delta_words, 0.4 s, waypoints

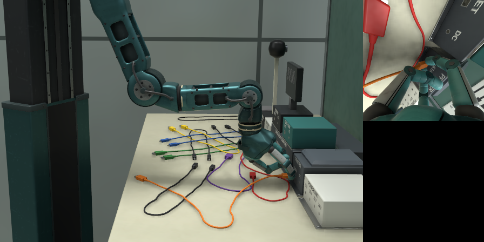R 281 453 1306, 68 73 0, 73 -68 -9, 25, tips 0 29 107, 12 7 150, -17 10 151. Base. Camera 480, 0 23 97, 100 -1 0

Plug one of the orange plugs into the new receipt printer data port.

R left 1 tipaway 0 open 11t500500499i510506498m495503500 B500500500
